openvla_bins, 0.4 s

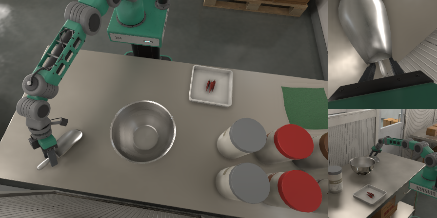R -476 210 785, -13 81 57, 75 46 -48, 48. Camera 836, 1 -38 -92

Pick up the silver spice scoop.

128 128 128 128 128 128 18
